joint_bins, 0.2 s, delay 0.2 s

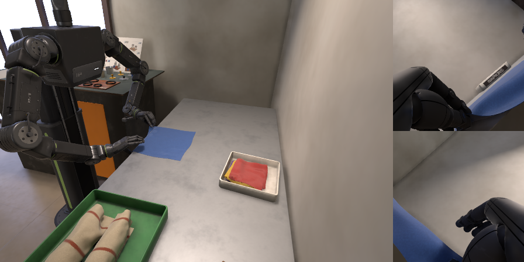R joints 20 44 -90 95 -109 -53 144, 366 -60 806, 65 54 -53, 41 34 85, 72, tips 13 -3 104, 17 80 107, 3 82 105, -10 82 102, -24 82 89. L joints 21 55 -101 106 -92 -69 133, 337 155 811, 72 -31 -62, -57 24 -79, 0, tips 12 -35 106, 18 -43 106, 2 -39 106, -11 -38 102, -23 -39 92. Torso joints 780. Base. Camera 852 -856 1383, -21 85 -48, 97 25 3

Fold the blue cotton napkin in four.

125 131 131 136 135 130 119 228 128 128 128 128 128 128 128 128 128 128 128 128 128 128 128 128 128 128 128 128 128 128 0 128 128 128 128 128 128 128 128 128 128 128 128 128 128 128 128 128 128 128
